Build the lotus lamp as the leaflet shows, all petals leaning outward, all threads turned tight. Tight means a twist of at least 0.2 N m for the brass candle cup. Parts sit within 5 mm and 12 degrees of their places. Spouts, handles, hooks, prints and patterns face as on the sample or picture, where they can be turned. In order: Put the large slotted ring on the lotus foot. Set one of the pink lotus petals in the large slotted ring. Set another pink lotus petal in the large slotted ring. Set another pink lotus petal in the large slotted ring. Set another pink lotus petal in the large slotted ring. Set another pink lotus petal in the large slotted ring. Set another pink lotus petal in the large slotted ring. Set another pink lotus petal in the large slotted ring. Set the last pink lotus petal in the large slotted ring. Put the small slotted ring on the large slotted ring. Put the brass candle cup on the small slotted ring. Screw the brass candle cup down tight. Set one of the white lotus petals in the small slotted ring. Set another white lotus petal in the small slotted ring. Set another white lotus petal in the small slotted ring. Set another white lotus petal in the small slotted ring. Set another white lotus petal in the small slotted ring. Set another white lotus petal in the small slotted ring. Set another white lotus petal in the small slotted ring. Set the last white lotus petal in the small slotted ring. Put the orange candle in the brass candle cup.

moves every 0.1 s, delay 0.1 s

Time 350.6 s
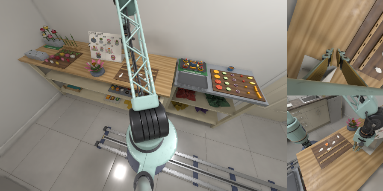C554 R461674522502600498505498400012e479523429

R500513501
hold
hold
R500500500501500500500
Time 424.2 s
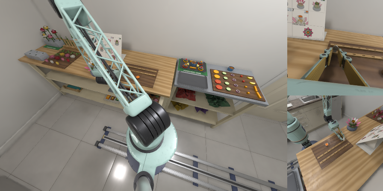C554 R444677470528540587595501469025e416525401

hold
R500501500500500500510
R500501500500500500507
hold
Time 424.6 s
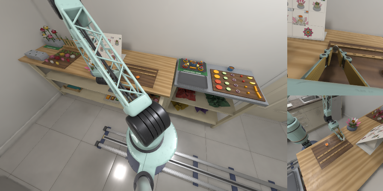C554 R444677470528539588595501470031e416526401

hold
hold
hold
R499498498
R497494492
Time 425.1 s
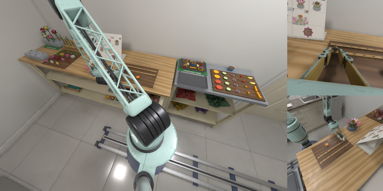C554 R444677470528539588595501469033e416526401

R495488487500501501507
R495484486501506505500
R496485490503513510500
R496489496506522518500
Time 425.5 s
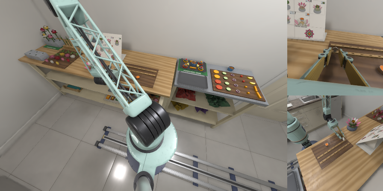C554 R442671465532540586592509462040e413519394

R497494501508529525500
R497497503508533529500
R497497503508534529500
R498496503508533529500
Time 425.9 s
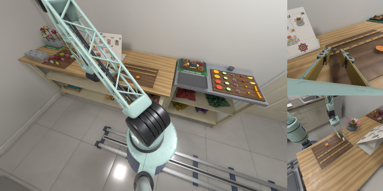C554 R441669465549545575563541434040e412514389

R499496503508532529500
R500495504508532530500
R500495504508533530500
R500496504508533530500
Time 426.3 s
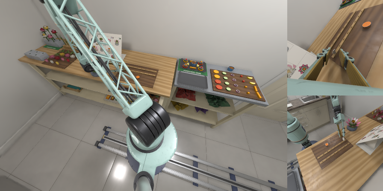C554 R440668467559559555504566425040e420506389

R501496504508532530500
R502495504508532530500
R503495503508532530500
R504496503508532530500
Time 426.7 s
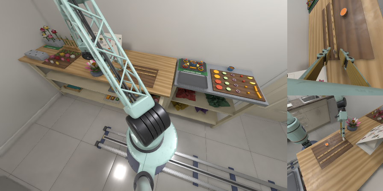C554 R441666468552577537443564448040e433496390

R505497502508532530500
R505497502508532531500
R505498502508531530500
R506500501508529528500
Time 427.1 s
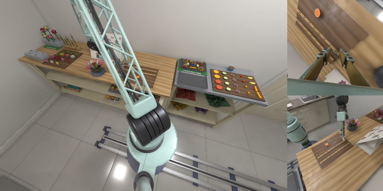C554 R442664469531590529407535492040e449487391

R505502500506525524500
R504503499504520519500
R503503499503514513500
R501502499502506507500
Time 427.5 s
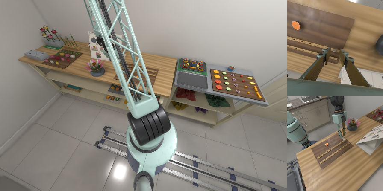C554 R443665470512594530404504528040e459482391

R501501499500501502500
hold
hold
hold
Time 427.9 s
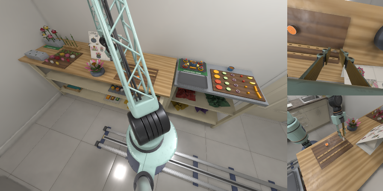C554 R444665470510595531405500530040e460482391

hold
hold
R501505500502501500500
R501511501503501500500
R501514501503501500500
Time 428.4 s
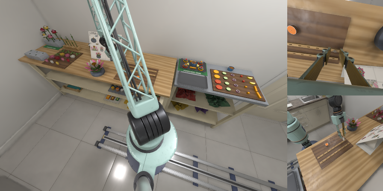C554 R444666470510594532405499531040e459483392

R500513502503501501500
R500510501
R500508501
R501504501
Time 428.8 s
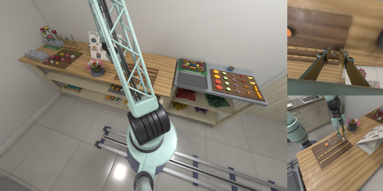C554 R444672470509593535405498532040e458486395

hold
R500500500
R500500500500500500461
R500500500
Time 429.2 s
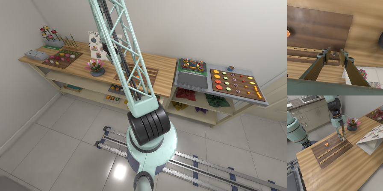C554 R444672470509593535405498532040e458487395

hold
hold
hold
hold
